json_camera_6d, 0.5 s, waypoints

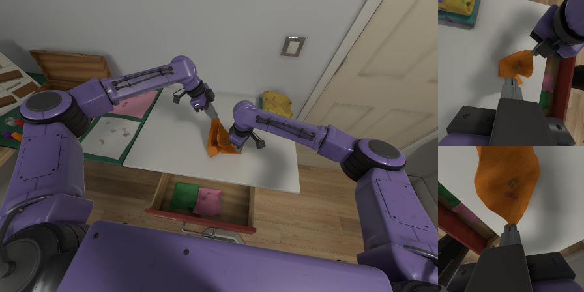R 84 9 699, 0 54 84, 62 -66 42, 2. L -23 -125 666, 43 54 73, -15 83 -53, 2. Base. Head 9 57. Camera 1520, 0 -54 -84
{"right": {"position": [0.084, 0.009, 0.699], "rotation": [-0.782, -0.528, 0.331, 0.623, -0.659, 0.422], "gripper": 0.002}, "left": {"position": [-0.023, -0.125, 0.666], "rotation": [0.890, -0.116, -0.440, -0.153, 0.835, -0.529], "gripper": 0.002}, "base": [0.000, 0.000, 0.000], "head": [0.150, 1.000]}

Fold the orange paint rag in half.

{"right": {"position": [0.150, -0.022, 0.606], "rotation": [-0.906, -0.356, 0.229, 0.423, -0.761, 0.492], "gripper": 0.004}, "left": {"position": [-0.034, -0.097, 0.590], "rotation": [0.840, -0.168, -0.516, -0.159, 0.833, -0.530], "gripper": 0.005}, "base": [0.000, 0.000, 0.000], "head": [0.149, 0.999]}
